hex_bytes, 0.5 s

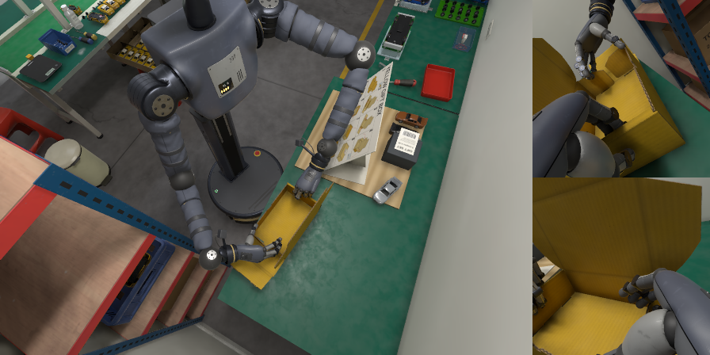R -53 936 185, 44 59 67, 87 -12 -47, 88, tips 28 -6 124, 21 96 126, 4 97 125, -8 94 121, -29 92 108. L 77 964 358, -13 97 -19, 55 23 80, 3, tips 16 -38 122, 24 -55 125, 6 -57 124, -10 -42 56, -22 -42 51. Base. Camera 1815, -5 91 41, 100 6 0

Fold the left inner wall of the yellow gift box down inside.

8008008008008008004B480D8708118017D78008027E48008008008008008008007FE8388B67028087FBFFF800800800800800800800800800800800800800800800800800800
